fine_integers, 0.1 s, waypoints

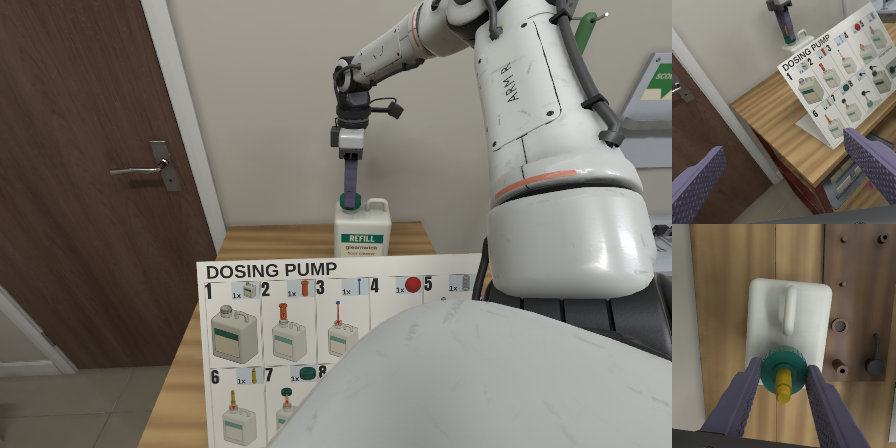R 416 -616 206, 1 0 -100, -45 89 -1, 48. L 426 120 348, 12 -87 -48, -98 -3 -21, 128. Head -58 35. Camera 117 -74 560, 43 -69 -58, -85 -53 0
41587,-61639,20615,-7188,30518,-67,4818,42563,12038,34765,15437,-16987,11311,12800,-10116,6152

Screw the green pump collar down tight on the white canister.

41517,-61653,20605,-7022,30591,131,5718,42569,11972,34744,15477,-16967,11331,12800,-9996,6148
